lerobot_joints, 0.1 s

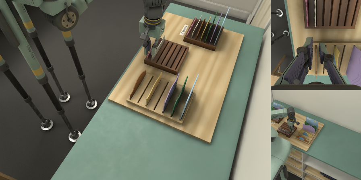R joints -67 106 74 122 68 95 39, 609 17 142, 0 0 -100, 99 -12 0, 13. Torso joints 619. Base. Camera 763 -621 794, -19 54 -82, 95 33 0
{"j1.pos": -66.9, "j2.pos": 105.5, "j3.pos": 73.7, "j4.pos": 122.0, "j5.pos": 68.5, "j6.pos": 95.2, "j7.pos": 38.8, "grip.pos": 11, "t1.pos": 618.5, "forward.pos": 0.0, "left.pos": 0.0, "turn_left.pos": 0.0}

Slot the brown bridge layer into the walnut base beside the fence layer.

{"j1.pos": -60.1, "j2.pos": 107.8, "j3.pos": 73.6, "j4.pos": 122.4, "j5.pos": 66.4, "j6.pos": 93.6, "j7.pos": 31.5, "grip.pos": 11, "t1.pos": 618.5, "forward.pos": 0.0, "left.pos": 0.0, "turn_left.pos": 0.0}
